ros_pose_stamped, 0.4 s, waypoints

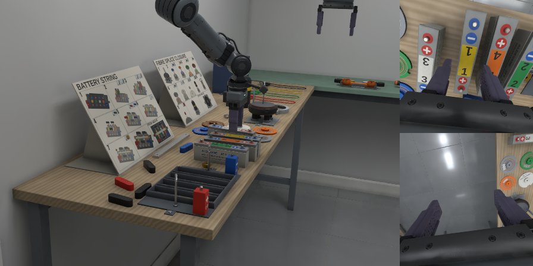R 320 19 423, 0 0 -100, 0 100 0, 94. L 165 302 99, 0 0 -100, -100 0 0, 52. Base. Camera -1301 -91 516, 90 32 -29, 34 -94 3
right_pose: {position: {x: 0.3199, y: 0.0186, z: 0.4228}, orientation: {x: 0.000, y: 1.000, z: 0.000, w: 0.000}}
right_gripper: {position: 0.0940}
left_pose: {position: {x: 0.1653, y: 0.3018, z: 0.0993}, orientation: {x: 0.706, y: -0.708, z: 0.001, w: 0.002}}
left_gripper: {position: 0.0519}
base: {forward: 0.0000, left: 0.0000, turn_left: 0.000}

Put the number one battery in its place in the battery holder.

right_pose: {position: {x: 0.3197, y: 0.0184, z: 0.4226}, orientation: {x: 0.000, y: 1.000, z: 0.000, w: 0.000}}
left_pose: {position: {x: 0.1643, y: 0.3022, z: 0.0654}, orientation: {x: 0.709, y: -0.705, z: 0.001, w: 0.002}}
base: {forward: -0.0001, left: 0.0001, turn_left: 0.000}
